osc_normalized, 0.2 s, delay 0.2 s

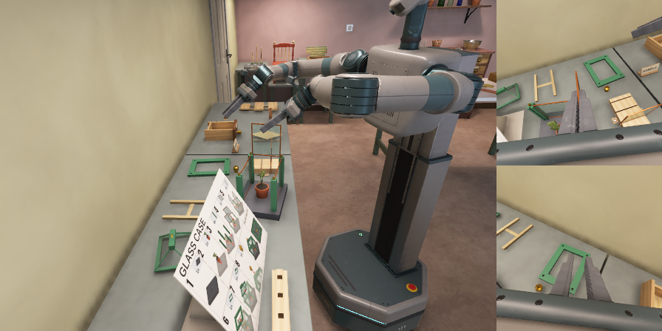R 644 -436 256, 77 0 -64, 0 -100 0, 22. L 566 -118 288, 65 -41 -64, -54 -84 -1, 2. Base. Camera 936 887 724, -25 -84 -49, -95 30 -4

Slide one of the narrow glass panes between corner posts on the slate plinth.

[0.000, 0.000, 0.000, 0.000, 0.000, 0.000, 0.65, 0.000, 0.003, -0.003, 0.000, 0.000, 0.000, 1.00, 0.000, 0.000, 0.000]
